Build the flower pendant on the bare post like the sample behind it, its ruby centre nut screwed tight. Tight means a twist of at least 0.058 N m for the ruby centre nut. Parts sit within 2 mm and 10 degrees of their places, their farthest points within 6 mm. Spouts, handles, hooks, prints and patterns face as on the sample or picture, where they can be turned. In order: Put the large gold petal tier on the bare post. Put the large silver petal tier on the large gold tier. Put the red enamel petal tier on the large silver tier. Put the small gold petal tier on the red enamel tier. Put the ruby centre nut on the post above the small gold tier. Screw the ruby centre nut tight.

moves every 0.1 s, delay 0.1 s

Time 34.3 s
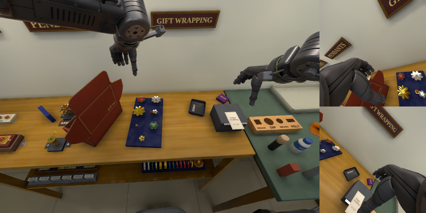C549 R568575333500600500490500600081t513490603i518589604m503590605r489590602l476588586e626542259 L475568353499600500558501418062t512498605i518424605m503424606r489423602l477423591e431501287

L501533499
L500522498500496500500
L499512498
hold
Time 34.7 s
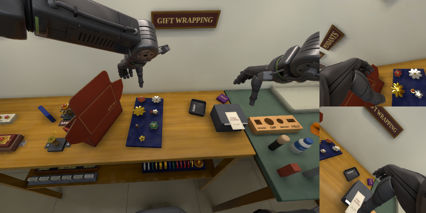C549 R568575333500600500490500600081t513490603i518589604m503590605r489590602l476588586e626542259 L477580353500600500565500424062t512498605i518424605m503424606r489423602l477423591e436506291

hold
L499500499
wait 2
Li499499500m500501500
Lt500503500i498496500m500511497r500506499l500501500
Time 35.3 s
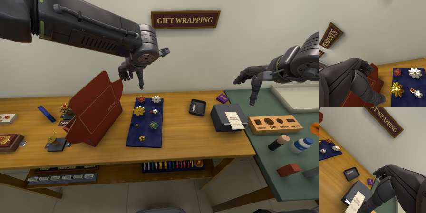C549 R568575333500600500490500600081t513490603i518589604m503590605r489590602l476588586e626542259 L477581353500600500565500424062t512498605i518424605m503424606r489423602l477423591e437507292

Lt500507500i497491500m501529485r500526492l502515502
Lt500511499i496489499m501535469r502541472l505538492
Lt501510498i497491498m502528461r502535458l506543470
Lt501506499l503528457
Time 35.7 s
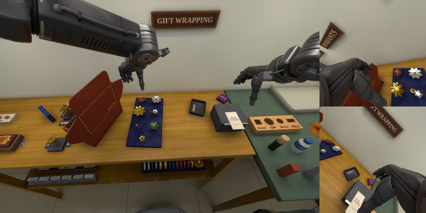C549 R568575333500600500490500600081t513490603i518589604m503590605r489590602l476588586e626542259 L477581353500600500565500424059t512506604i514414605m504456584r490457586l480451592e437507292

Lr501504481l500506468
Lt500501500l499498485
Lr500500498l500499496
Lm500500499r500500497l501500497
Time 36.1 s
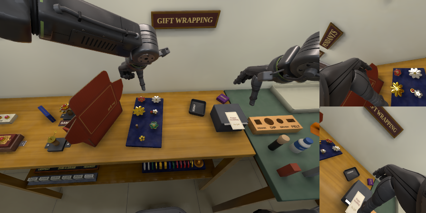C549 R568575333500600500490500600081t513490603i518589604m503590605r489590602l476588586e626542259 L477581353500600500565500424060t513511603i513413605m505464563r492467558l482468552e437507292

L499501499t500495501i500506500
L499504499t500491500i500512494
L498511500500498500500t500488495i500512492
L497519501501496500500t500487489i500507491
L497530502501493500500t500493492i500503494
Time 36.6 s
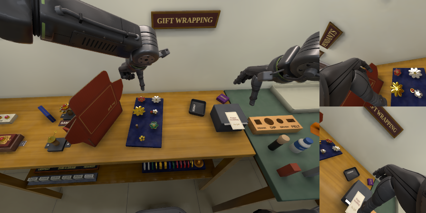C549 R568575333500600500490500600081t513490603i518589604m503590605r489590602l476588586e626542259 L477583353500600500566500425045t513502604i513425601m505464562r492467556l482467550e437507293

L496540503500491500500t499496493i499503495e513522515
L495550504500487500500t500498500i500503499r500500499e517529518
L495557504500484500500t500496500i500504499m500500498r500500498l500500498e520536520
L495560504501483500500t500499500i500501500m499500500r500500499l500499500e520540519
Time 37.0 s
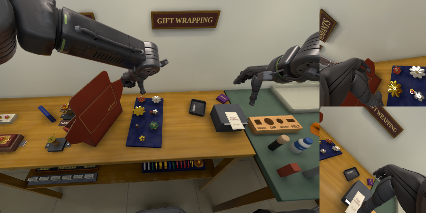C549 R568575333500600500490500600081t513490603i518589604m503590605r489590602l476588586e626542259 L476594354500600500572500431035t513494594i513429594m505464562r492467556l482468550e440513297

L495558504501484500500t500497499i500503499m500500499r500499498l500499499e519542517
L496552503501488500500m500500497r500500498l500500498e513542515
L497543502500491500500r500500497l500500498e506540512
L498533500t500502498i500497500m500500502r500500502l500500501e501533509
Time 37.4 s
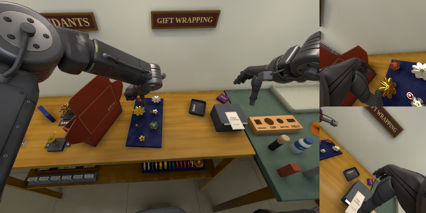C549 R568575333500600500490500600081t513490603i518589604m503590605r489590602l476588586e626542259 L475613356500600500584500445030t513491594i513432593m505463561r492466554l482467549e446526302

L498523499500497500500r500500502
L498514499r500500502
Lr500500501
hold
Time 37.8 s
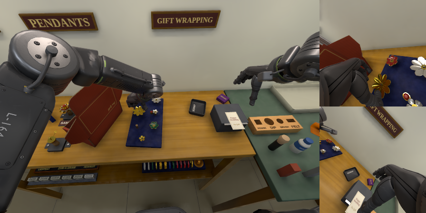C549 R568575333500600500490500600081t513490603i518589604m503590605r489590602l476588586e626542259 L474622356500600500586500449033t513492592i513430593m505464562r492466555l482467550e446535305

hold
hold
L499502498
L499505498
L499511498
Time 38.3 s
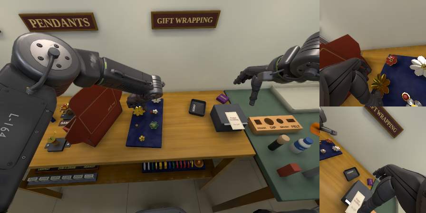C549 R568575333500600500490500600081t513490603i518589604m503590605r489590602l476588586e626542259 L474623356500600500586500449034t513493592i513429593m505463563r492466555l482467550e446535305

L499515499e499515502
L499516499e496518502
L499514499e496518502
L499511499
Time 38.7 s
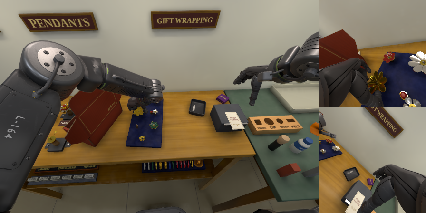C549 R568575333500600500490500600081t513490603i518589604m503590605r489590602l476588586e626542259 L474628356499600500586500449034t513493592i513429593m505463563r492466555l482467550e446539306

L499508499
L499505499
hold
hold
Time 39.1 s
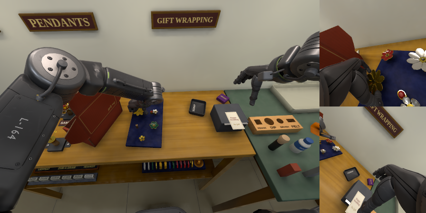C549 R568575333500600500490500600081t513490603i518589604m503590605r489590602l476588586e626542259 L474630356500600500586500449034t513493592i513429593m505463563r492466555l482467550e446542306

hold
hold
Lt500494498i500504498
hold
Li500504498
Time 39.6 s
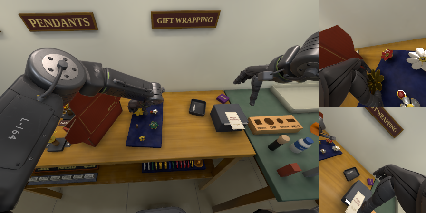C549 R568575333500600500490500600081t513490603i518589604m503590605r489590602l476588586e626542259 L474631356500600500586500449032t513492592i513430593m505463563r492466555l482467550e446543306

Lt500498499i500500499
Lt500496499i500502499m500500498r500500499l500500499
Lm500500497r500500498l500500498
Lr500500497
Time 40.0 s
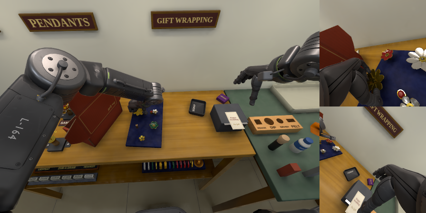C549 R568575333500600500490500600081t513490603i518589604m503590605r489590602l476588586e626542259 L474630356500600500586500449027t513488591i513432591m505463562r492466555l482467550e446543306

Lm500500497l500500498
Lr500500498
Lm500500498r500499498
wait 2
L499495498
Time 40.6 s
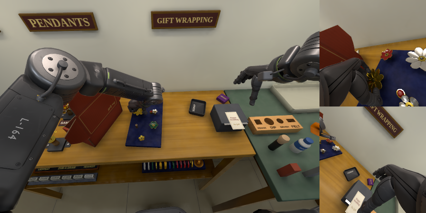C549 R568575333500600500490500600081t513490603i518589604m503590605r489590602l476588586e626542259 L474631356500600500586500449026t513487590i513432591m505463558r492466551l482467547e446543306

L499491498
L499482498
L499473498500501499500
L497460496500502499500
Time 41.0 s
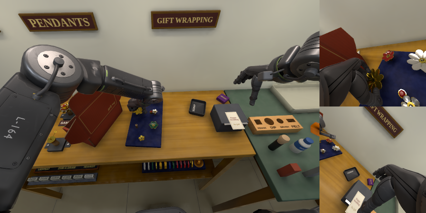C549 R568575333500600500490500600081t513490603i518589604m503590605r489590602l476588586e626542259 L474627356499600500586500449026t513486590i513432591m505463558r492466551l482467547e445541306

L495450493500503499500e485464492
L492439490500504500500e483455488
L491432487500505500500e486445482
L490428485500505500500e485443477
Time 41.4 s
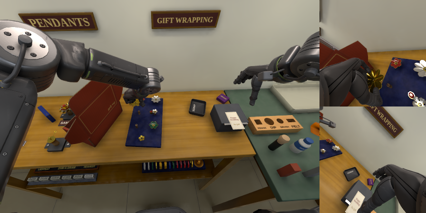C549 R568575333500600500490500600081t513490603i518589604m503590605r489590602l476588586e626542258 L473611354500600500584500446026t513486590i513432591m505463558r492466551l482467547e440531303

L489427483500506500500e483444473
L488426483500507500500e485445468
L486427482499507500500e482449464
L480429480499508500500e481450459
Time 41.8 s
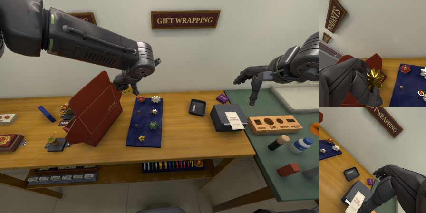C549 R568575333500600500490500600081t513490603i518589604m503590605r489590602l476588586e626542259 L470588350500600501580500440026t513486590i513432591m505463558r492466551l482467547e435512295

L474434477499508500500e481450452
L462442473500509501500e474455447
L452453470500509500500e462467446
L442467467500509500500e444486450
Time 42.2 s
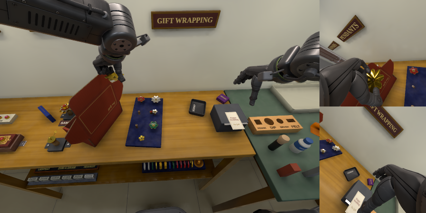C549 R568575333500600500490500600081t513490603i518589604m503590605r489590602l476588586e626542259 L461568343500600501574501433026t513486590i513432591m505463558r492466551l482467547e428496280

L436481466499509500500
L432493467499509500500
L431501467499509500500
L432511469499509501500e428540455
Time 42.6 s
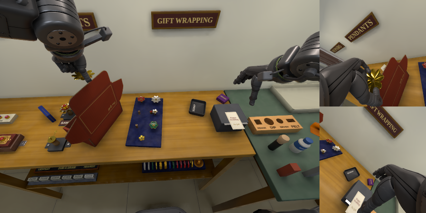C549 R569575333500600500490500600081t513490603i518589604m503590605r489590602l476588586e626542259 L441561333501600501567500426026t513486590i513432591m505463558r492466551l482467547e409493264

L434520470500509501500e427559458
L437532474500509501500e431574463
L441542478500508500500e439585465
L447552483499508500500e451589468
